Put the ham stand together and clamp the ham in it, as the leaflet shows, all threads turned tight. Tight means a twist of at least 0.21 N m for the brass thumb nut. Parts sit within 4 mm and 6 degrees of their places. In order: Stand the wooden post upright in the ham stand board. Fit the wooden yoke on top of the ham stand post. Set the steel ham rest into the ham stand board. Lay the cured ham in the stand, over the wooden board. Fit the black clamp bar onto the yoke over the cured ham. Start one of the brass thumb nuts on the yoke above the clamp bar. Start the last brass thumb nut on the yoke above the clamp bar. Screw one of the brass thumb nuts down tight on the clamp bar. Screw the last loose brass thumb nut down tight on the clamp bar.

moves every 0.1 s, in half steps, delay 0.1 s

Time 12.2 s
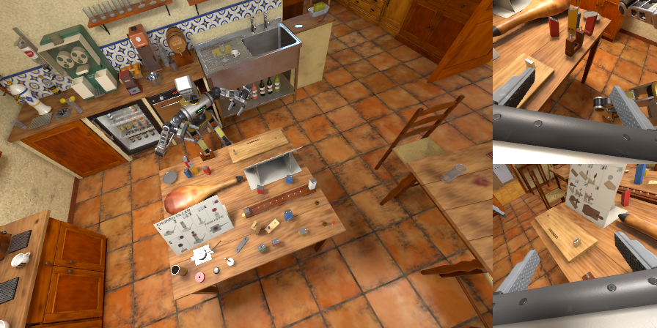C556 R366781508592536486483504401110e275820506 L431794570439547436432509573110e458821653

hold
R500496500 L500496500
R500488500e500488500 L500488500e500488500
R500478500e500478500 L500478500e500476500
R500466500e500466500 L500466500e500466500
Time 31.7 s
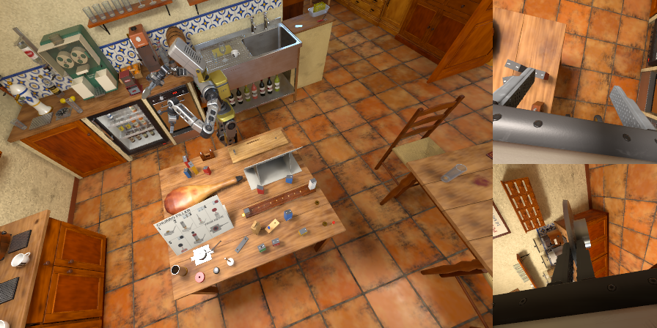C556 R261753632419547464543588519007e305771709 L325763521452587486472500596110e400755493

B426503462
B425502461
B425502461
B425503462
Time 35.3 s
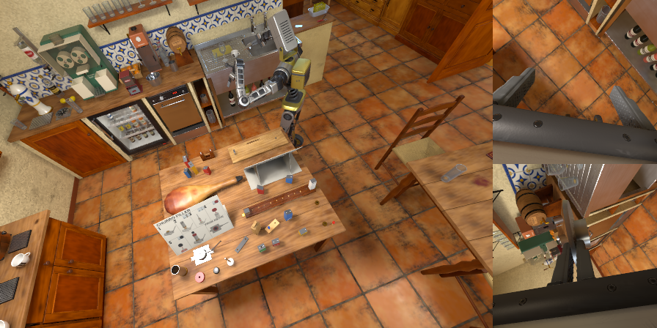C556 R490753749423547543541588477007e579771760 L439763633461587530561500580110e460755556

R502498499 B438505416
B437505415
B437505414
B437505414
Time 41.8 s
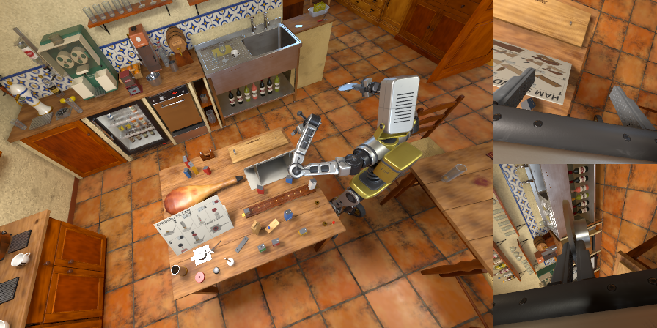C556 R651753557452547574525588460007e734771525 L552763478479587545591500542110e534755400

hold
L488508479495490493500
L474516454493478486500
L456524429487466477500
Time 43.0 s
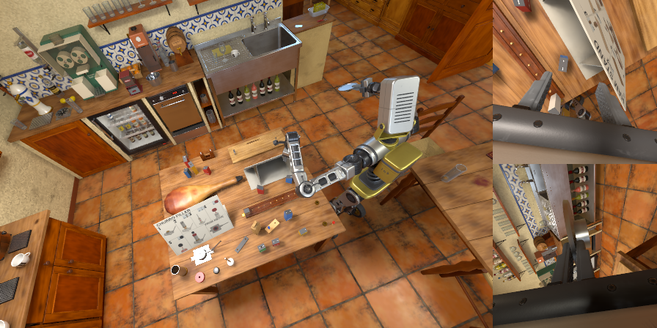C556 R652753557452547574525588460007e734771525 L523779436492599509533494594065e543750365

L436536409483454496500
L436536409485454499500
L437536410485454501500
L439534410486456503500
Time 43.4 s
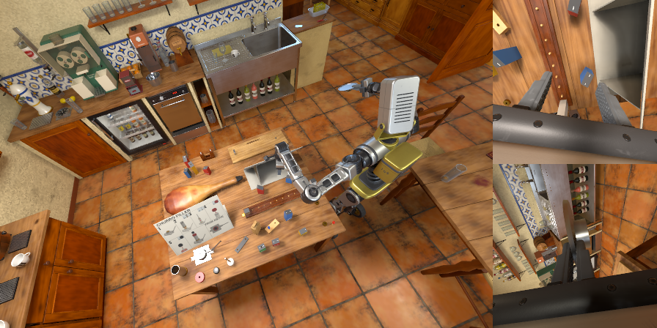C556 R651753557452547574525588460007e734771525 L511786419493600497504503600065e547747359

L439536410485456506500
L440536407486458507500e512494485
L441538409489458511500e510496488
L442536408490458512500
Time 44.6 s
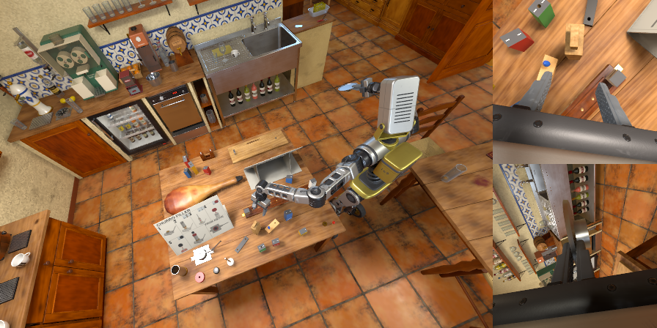C556 R651753557452547574525588460007e734771525 L475811356482592466419505559065e552743353

L477522449499480515500
L488512473
hold
hold
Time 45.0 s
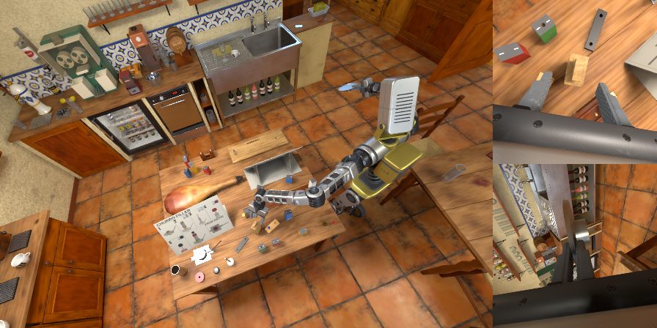C556 R651753557452547574525588460007e734771525 L472814349479591464414500552065e551744354

hold
hold
hold
L501502502
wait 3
L493518494
L486538486499498503500
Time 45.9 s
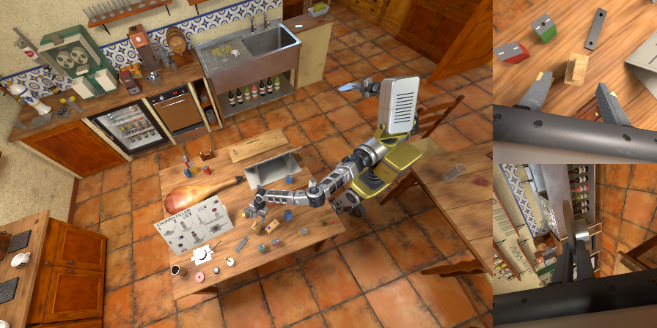C556 R651753557452547574525588460007e734771525 L472815349478591464414500552065e551745355

L483554478
L484560474
L486560473
L485556478
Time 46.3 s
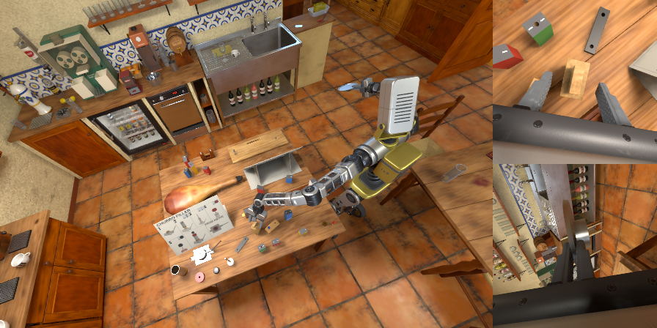C556 R651753557452547574525588460007e734771525 L468826345478591464414500551065e547751360

L489544483
L493530488
L497514493
hold
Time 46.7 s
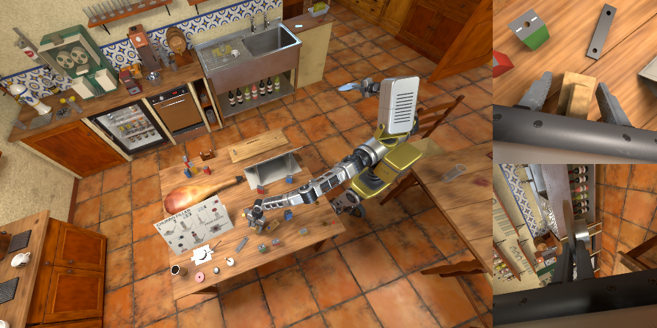C556 R651753557452547574525588460007e734771525 L466835341478590464414499551065e544756364

hold
L500500500500500500460
L500500500500500500460
L500500500500500500460
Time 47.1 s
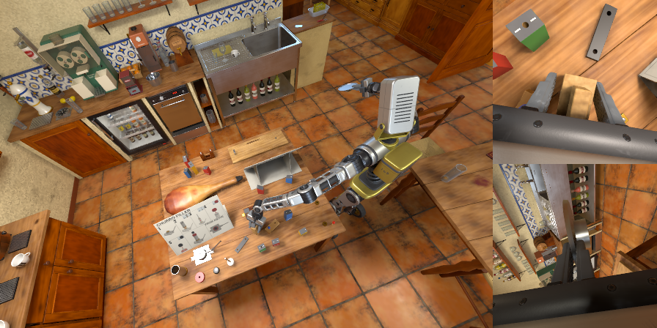C556 R651753557452547574525588460007e734771525 L466835341478590463414499551038e544756364

L500500500500500500490
L500500500500500500490
L500500500500500500490
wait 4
L500478500
L502454506501502497500
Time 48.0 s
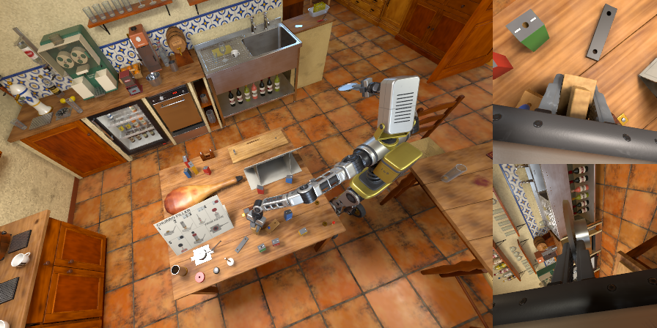C556 R651753557452547574525588460007e734771525 L466834342478590463414500551034e545755363

R502498499 L508436527502508495500
L516434554505516490500
L520440578506522487500
L524450593507524485500
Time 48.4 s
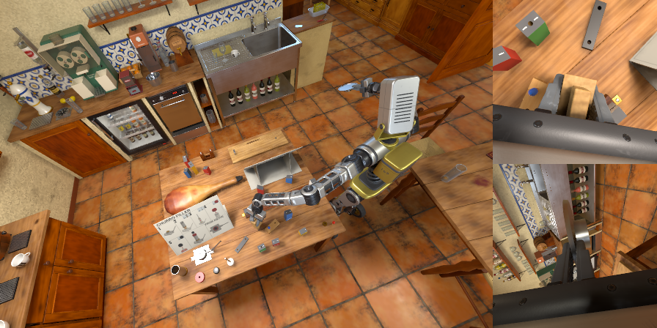C556 R652753557452547574525588460007e734771525 L469820352480593468420504560034e548748358

L526454599508528482500
L528452598508530482500
L527448597511532483500e501506497
L529446596511534483500
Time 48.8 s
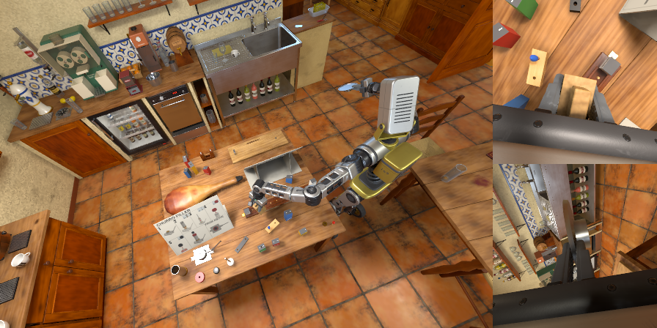C556 R651753557452547574525588460007e734771525 L475810373486596477436509576034e549747357

L531444595511536483500
L533444594512536485500
L535442594514536486500
L536440591514538486500
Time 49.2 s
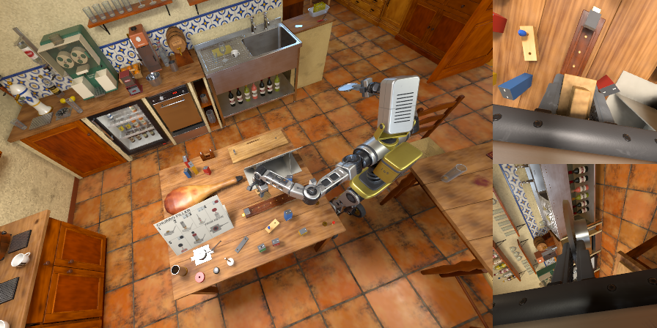C556 R651753557452547574525588460007e734771525 L482798393492599488459507591034e547749360

L537438589513540489500
L540438585514540491500
L544438584516542492500
L546438583516542492500
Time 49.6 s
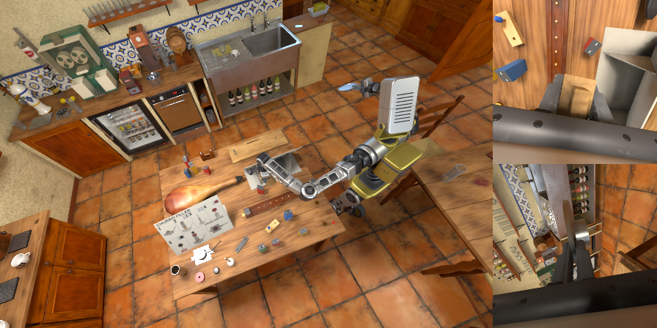C556 R651753557452547574525588460007e734771525 L491785411498600500488500599034e544751365

L548438584516542496500
L552440583516544498500
L557442579518544502500
L559446578518544504500
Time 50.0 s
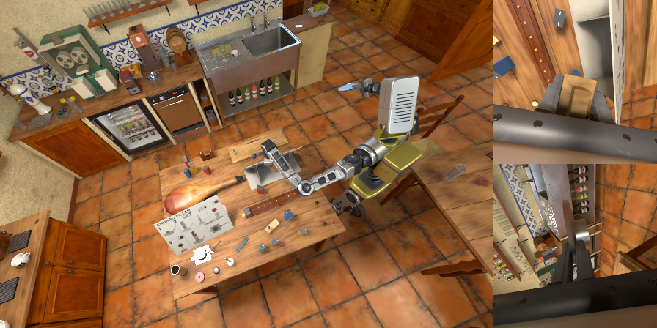C556 R651753557452547574525588460007e734771525 L502772429501599512520488597034e540752372

L563450579520544508500
L568456579519544510500
L572464578518544515500e491498522
L575470576517542517500e491498522
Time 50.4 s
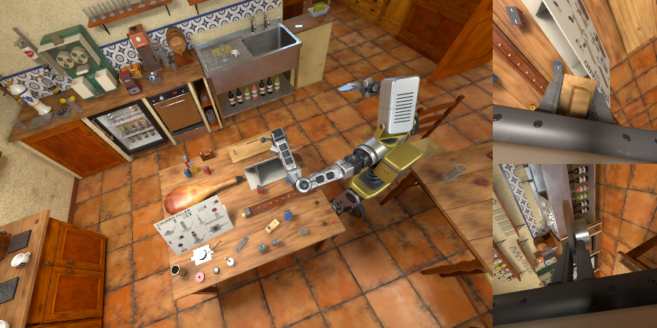C556 R651753557452547574525588460007e734771525 L516763446499597525552479583034e538752377

L577478576516540520500e490500525
L580488577513538523500e488502532
L581498574512536526500
L581504574510534528500
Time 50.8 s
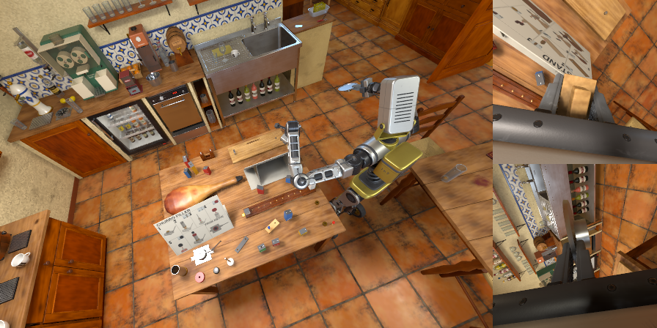C556 R652753557452547574525588460007e734771525 L533760462491593536576483563034e536752384

L580510571509532529500
L576514566508528527500
L563514554507522523500
L544512537504516516500
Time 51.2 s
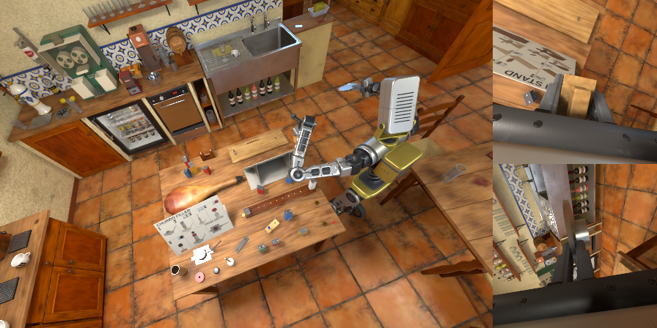C556 R652753557452547574525588460007e734771525 L547762474482588543588495547034e535753393

L522506519501508508500
hold
hold
hold
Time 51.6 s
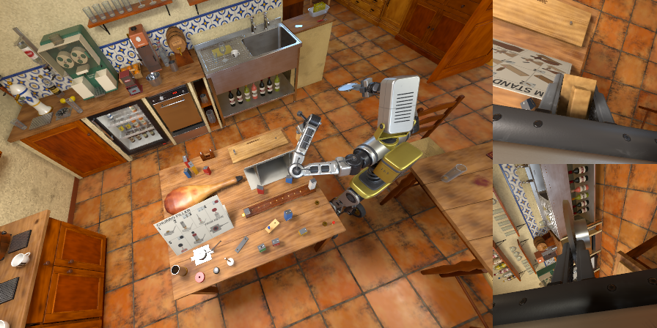C556 R651753557452547574525588460007e734771525 L552764478479587545591500542034e535754399

hold
hold
L501498497
hold
L499498498
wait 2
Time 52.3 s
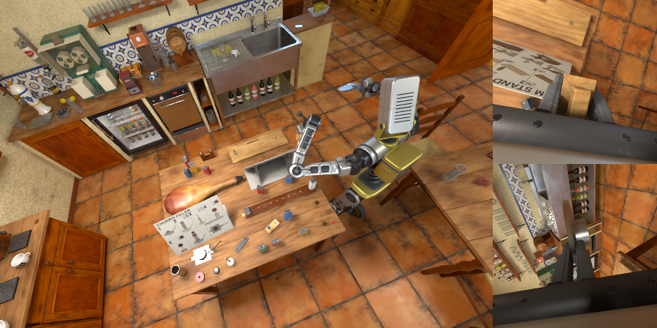C556 R652753557452547574525588460007e734771525 L551764478479587545591500542034e535754399

hold
Re510484498
Re526466497
Re532458494 Le502496495
Re527456492
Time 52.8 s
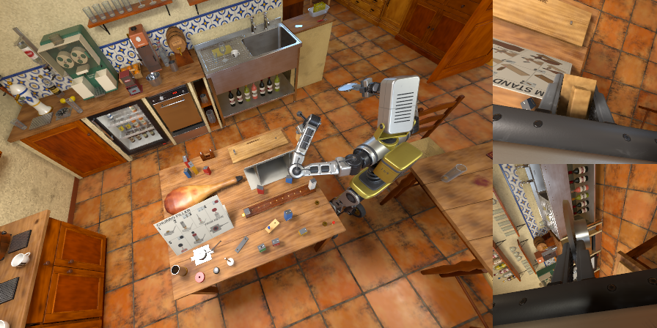C556 R651753557452547574525588460007e738765525 L551764478479587545591500542034e535754399

Re522460492
hold
hold
hold
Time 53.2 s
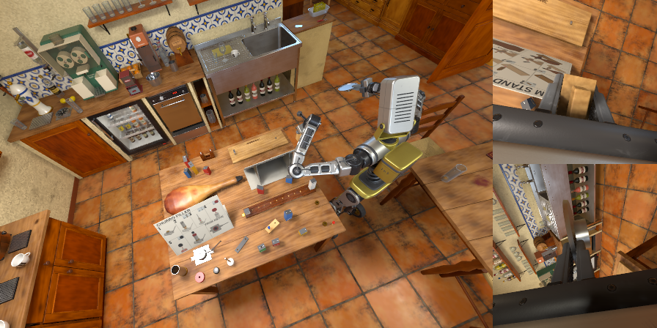C556 R651753557452547574525588460007e741760524 L552764478479587545591500542034e535753399

hold
B505500494
B514500482
R501498502 B526499465
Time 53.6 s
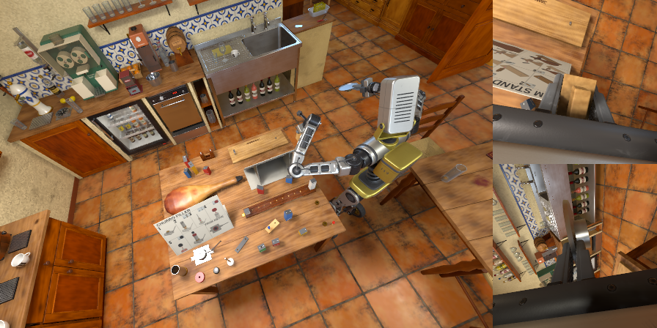C556 R653753559454547575524588460007e742761524 L552763482480587546592500540034e533753403

B538498450
R501500504 L502500506 B547497438
L501500504500502500500 B551497432
R503498501 B553497430
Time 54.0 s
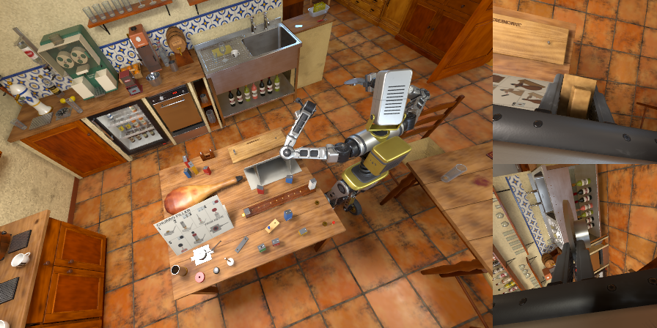C556 R669753575468547582517588456007e750760525 L555764517489587548597500523034e523753442

B551497432
L502498499 B546497438
B537498449
L500496496 B527499464
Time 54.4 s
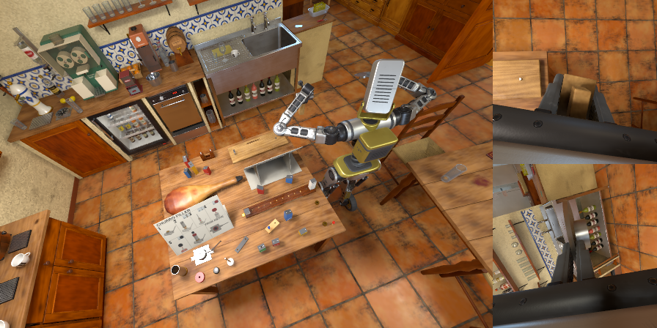C556 R688753590483547586509588453007e759760524 L566764553498587549600500505034e521753485

R498494494 B514500480
R496494495 L497496493 B506500494
R496494495 B507500501
B516500501
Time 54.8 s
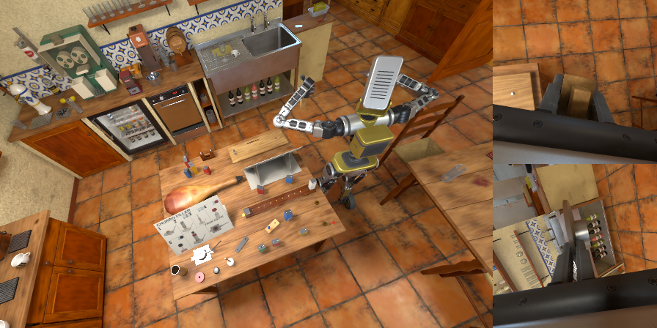C556 R692753592486547587507588453007e761760525 L568763559499587550600500501034e521753493

B527500500
B537500500
B545500500
L498500501500498500500 B551500500
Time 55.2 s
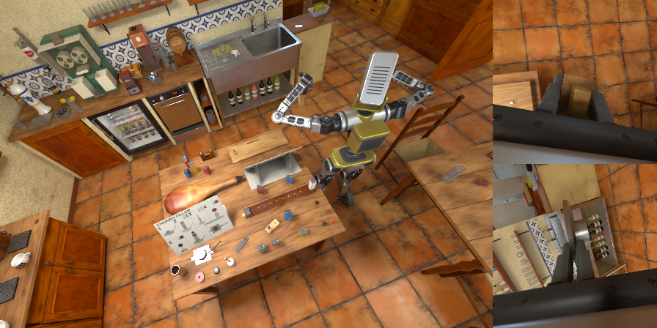C556 R689753606486547587507588453007e758761540 L566763574499587550600500501034e518753508

B557500500
L500500500 B562500500
B566500500
B569500500
